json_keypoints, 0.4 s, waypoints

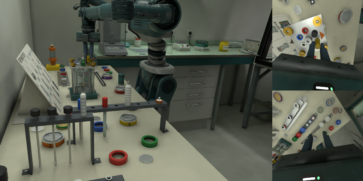R 359 -418 329, 0 0 -100, -53 -85 0, 34. L 408 112 224, 0 1 -100, -87 50 0, 17. Base. Camera 569 1323 449, -32 -89 -32, -95 32 5
{"right": {"points": [359.6, -418.2, 449.3, 373.7, -394.8, 329.3, 344.8, -440.7, 329.3]}, "left": {"points": [408.5, 111.3, 344.1, 392.2, 121.4, 224.2, 424.7, 102.9, 224.0]}, "base": [0.0, 0.0, 0.000]}

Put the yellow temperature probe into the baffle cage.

{"right": {"points": [359.4, -418.1, 449.4, 373.5, -394.7, 329.4, 344.6, -440.6, 329.4]}, "left": {"points": [408.6, 111.9, 339.9, 399.7, 117.4, 219.9, 417.4, 107.3, 219.8]}}
